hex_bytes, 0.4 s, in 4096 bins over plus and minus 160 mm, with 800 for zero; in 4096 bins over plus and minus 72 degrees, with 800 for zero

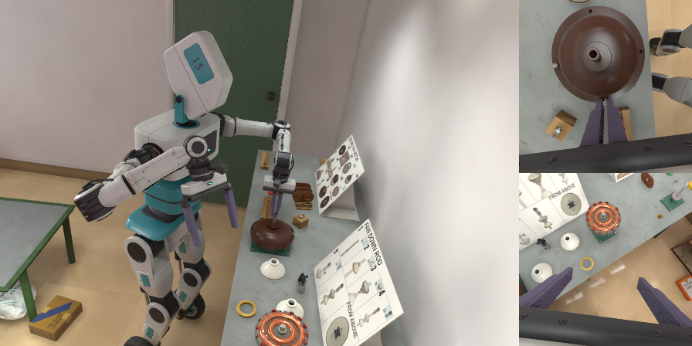R -46 704 894, 30 91 -28, -71 3 -70, 128. L 172 937 1362, 0 100 0, -100 0 9, 8. Base. Camera 1024, 5 48 87, 99 -11 0

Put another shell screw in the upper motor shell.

8008008008008008000008028008C0800800800FFF800800800
